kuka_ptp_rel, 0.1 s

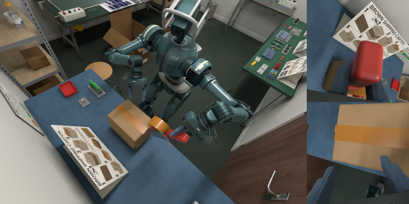R joints 76 11 -60 108 -112 92 61, 418 87 314, 27 45 -85, 48 -83 -29, 70. L joints 98 82 -62 99 -79 81 47, 476 411 449, 64 -29 -71, 25 -80 55, 22. Torso joints 430. Base. Camera 740 477 1019, -44 -36 -82, -75 65 11

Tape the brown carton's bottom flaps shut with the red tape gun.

R: PTP_REL {A1 0.21, A2 0.63, A3 1.62, A4 -2.05, A5 2.65, A6 1.23, A7 0.95}
L: PTP_REL {A1 -0.45, A2 0.44, A3 0.15, A4 -3.48, A5 2.66, A6 1.43, A7 0.57}
L: GRIP(0.5)
